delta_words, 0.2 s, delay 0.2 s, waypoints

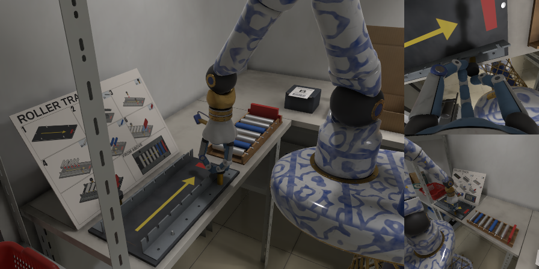R 38 499 763, -2 100 -2, 98 2 18, 20, tips 0 -16 146, -15 14 133, -10 -15 137. Base. Camera 562, -1 46 89, 100 2 0

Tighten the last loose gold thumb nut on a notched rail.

R right 2 down 1 ccw 7 open 21t500485501i538504514m480527509 B500500500
